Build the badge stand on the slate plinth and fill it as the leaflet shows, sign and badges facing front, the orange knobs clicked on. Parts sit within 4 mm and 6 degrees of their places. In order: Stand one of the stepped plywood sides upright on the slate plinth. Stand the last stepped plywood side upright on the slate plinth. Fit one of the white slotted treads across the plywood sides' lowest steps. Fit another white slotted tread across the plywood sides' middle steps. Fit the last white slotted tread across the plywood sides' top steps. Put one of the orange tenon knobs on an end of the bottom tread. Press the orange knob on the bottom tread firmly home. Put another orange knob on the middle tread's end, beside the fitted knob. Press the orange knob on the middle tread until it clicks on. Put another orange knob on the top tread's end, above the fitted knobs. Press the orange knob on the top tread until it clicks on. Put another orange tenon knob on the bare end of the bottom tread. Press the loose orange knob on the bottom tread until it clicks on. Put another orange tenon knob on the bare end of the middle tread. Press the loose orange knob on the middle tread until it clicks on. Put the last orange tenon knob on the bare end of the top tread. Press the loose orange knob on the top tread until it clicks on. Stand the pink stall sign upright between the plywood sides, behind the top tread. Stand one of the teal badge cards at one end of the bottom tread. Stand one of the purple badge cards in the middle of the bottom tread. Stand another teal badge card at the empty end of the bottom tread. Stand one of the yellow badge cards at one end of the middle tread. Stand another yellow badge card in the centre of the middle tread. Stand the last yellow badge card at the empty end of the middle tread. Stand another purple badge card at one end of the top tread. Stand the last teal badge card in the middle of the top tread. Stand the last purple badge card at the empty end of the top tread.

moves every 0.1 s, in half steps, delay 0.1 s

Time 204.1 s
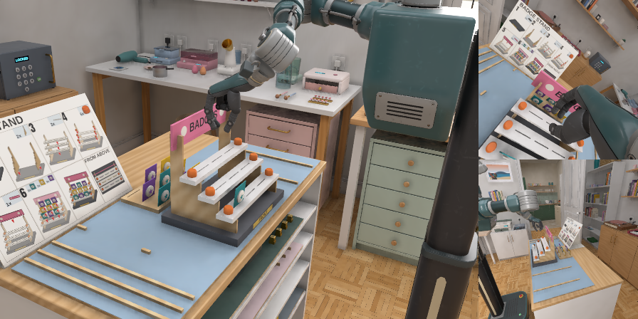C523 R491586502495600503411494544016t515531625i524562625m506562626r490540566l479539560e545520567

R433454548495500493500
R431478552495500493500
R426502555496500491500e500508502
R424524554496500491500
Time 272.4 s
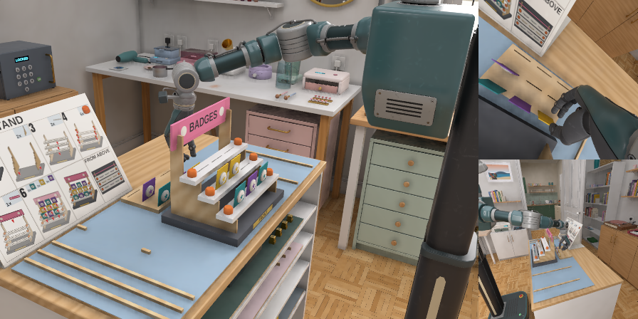C523 R470632548548584475426554539016t515531624i524563625m506563625r490540566l479539559e543550565

R505504495
hold
hold
R503504497
R507510495
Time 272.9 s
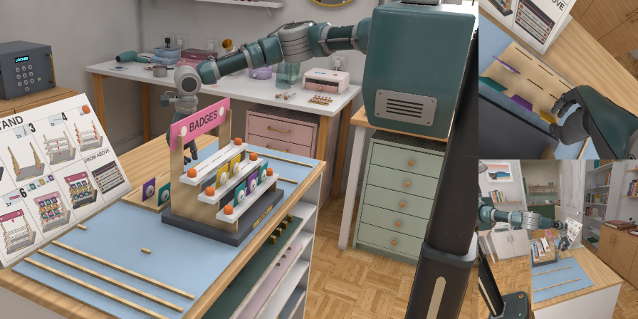C523 R470633547548584475426554539016t515531624i524563625m506563625r490540566l479539559e543551565

R512518492
R514522491500498500500
R514520493
R510514494
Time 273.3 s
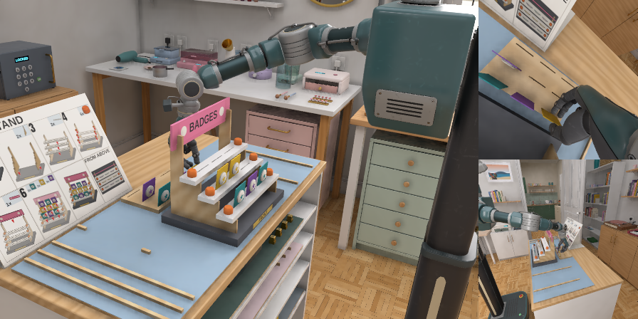C523 R472637546549584476425554538016t515531624i524563625m506563625r490540566l479539559e544553565

R505506495
hold
hold
Rt500502500i500497500m500498500
Rt500504500i500495500m500496500
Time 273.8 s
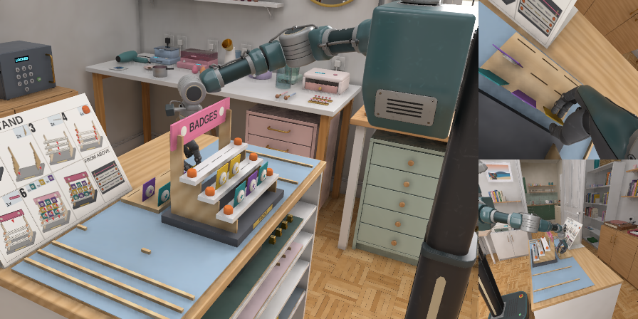C523 R473639546549584476425554538016t515532624i524562625m506562625r490540566l479539559e545553565

Rm500496500
Rt500503500i499495500m500495500
Rt500503500i499495500m500495500
Rt500503500i500495500m500495500
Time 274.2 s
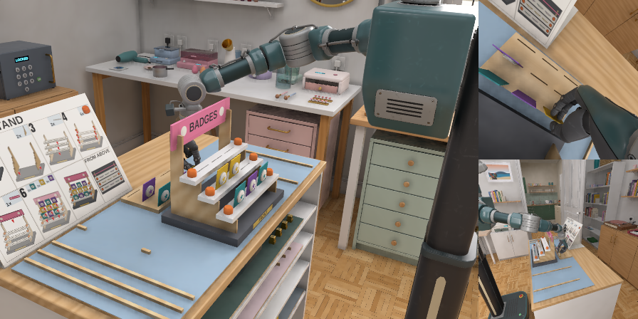C523 R473638546549584476425554538006t515535624i524556626m507557625r490540566l479539559e545553565

Rt500499500i500498500m500499500
Rt501505498i499498498m500498498
Rt501511496i498496498m499496497r500500497l500500497
Rt501514495i499494497m499494497
Ri499494498r500500497
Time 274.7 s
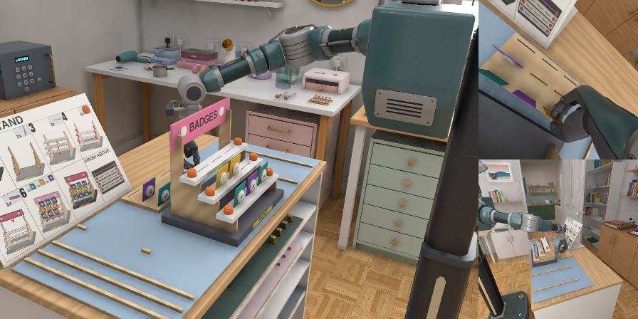C523 R473638546549584476425554538004t515537624i523555625m506557625r490540564l479539558e545553565

Rm500493497r500500497l501500498
Rr500500497l501501498
Rl500501498
Rt501511497r500500497l500500498
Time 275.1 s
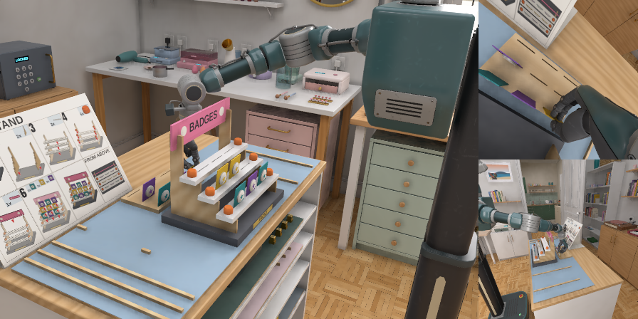C523 R473638546548584476425554538003t515538623i523555625m507557625r490540561l479540555e545553566

Rl500500498
hold
Rr500501498l500501498
hold
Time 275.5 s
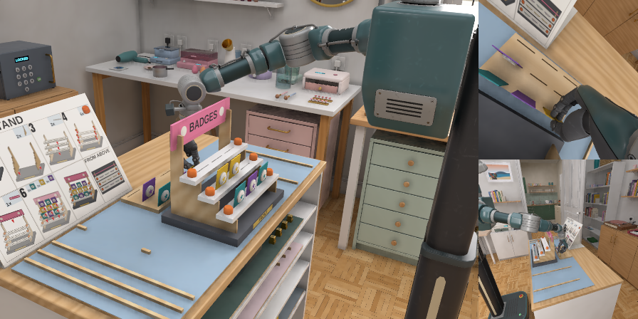C523 R473638546548584476425554538003t515538624i523555625m507557625r491541557l479541552e545553566

hold
R503490497r499501499l500501499
R501478496
R498458498
R500442498r500502499
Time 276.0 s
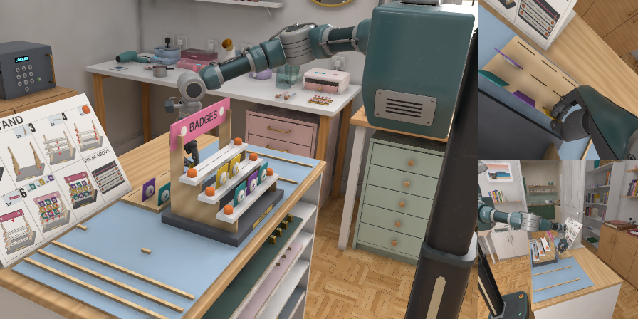C523 R473634546549584476425554538000t515541623i523554625m507554624r490542556l478542551e545551566

R500420498502500502500i499494498m499494498e505454515
R501406494505500505500
R504396491506500510500
R509396490506500512500t501510497i499494498
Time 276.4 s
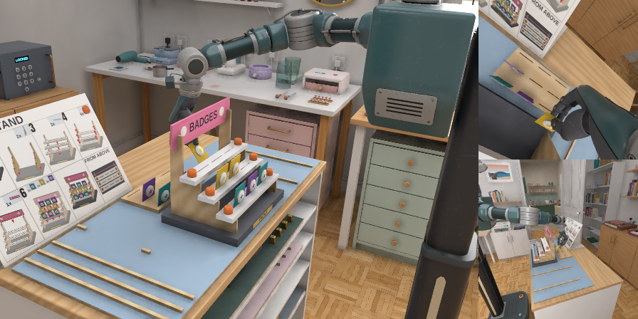C523 R473615546545587478423550540000t515540623i523553625m506553624r490543556l478542551e548540571

R510394492508500512500
R508396492508500512500e519444515
R506394491508500512500e518440510
R508396492508500512500e521444509
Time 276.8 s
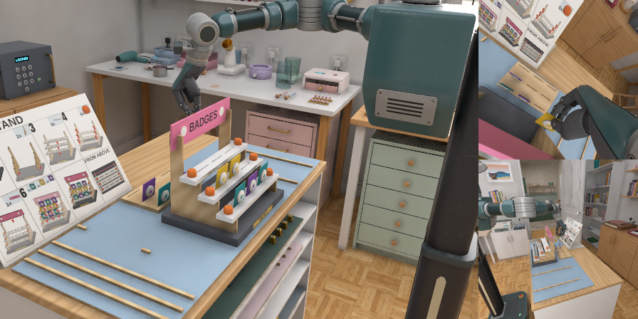C523 R474592545536592483419540542000t515540623i524553625m506553625r490543556l478542551e554527576

R515398489509500512500
R522404486509500512500
R531420480509498514500
R543438475509498514500
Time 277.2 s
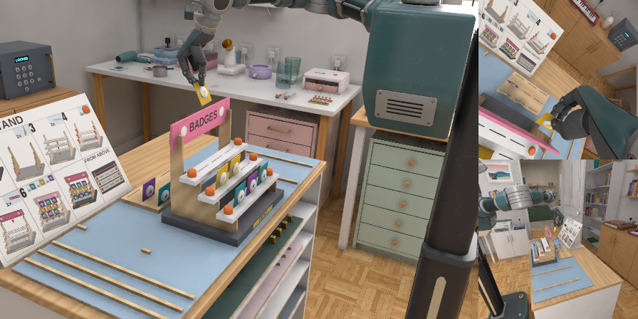C523 R478572543526596490415527544000t515540623i524553625m506553625r490543556l478542551e560518578

R552464471511498513500
R557486468511498513500
R559510468511498513500e534494514
R560534471511500513500
